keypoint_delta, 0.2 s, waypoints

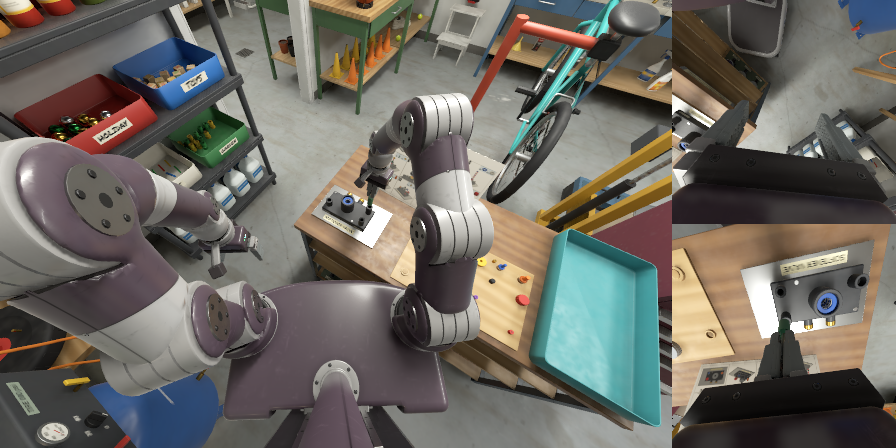R 130 660 489, 0 100 -1, -84 1 54, 7. L -256 577 221, 0 100 0, -100 0 -3, 94. Base. Camera 858, 0 88 48, 100 0 0

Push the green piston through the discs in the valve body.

R449491522492501505503500498 L500500500500500500500500500 B500500500
